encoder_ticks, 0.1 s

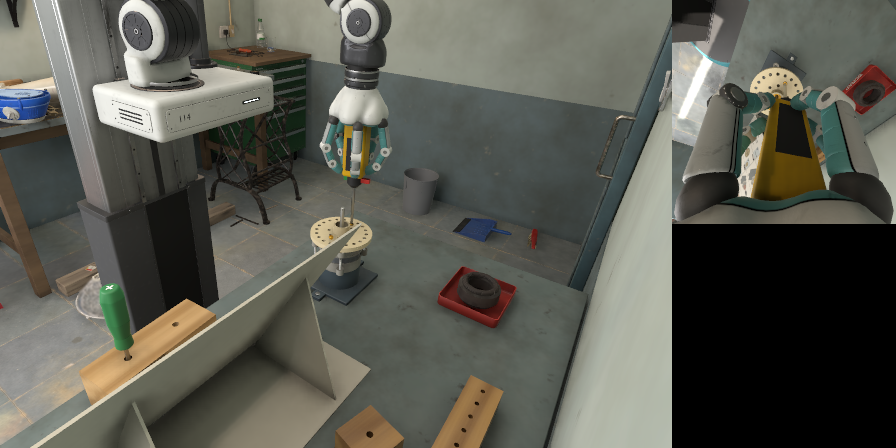R joints -12 16 125 0 40 36, 468 91 1100, -1 0 -100, 92 -40 -1, 40, tips 0 -30 146, 26 -9 144, 17 21 145, -15 23 145, -28 -9 145. Torso joints 843. Base. Camera 852 -571 1408, -46 73 -50, 83 55 4
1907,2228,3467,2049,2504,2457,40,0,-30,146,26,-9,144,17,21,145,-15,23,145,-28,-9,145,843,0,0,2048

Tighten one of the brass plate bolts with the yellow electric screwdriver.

1907,2223,3469,2048,2506,2440,25,0,-2,129,-7,3,120,-6,-8,120,6,-7,120,9,3,119,843,0,0,2048
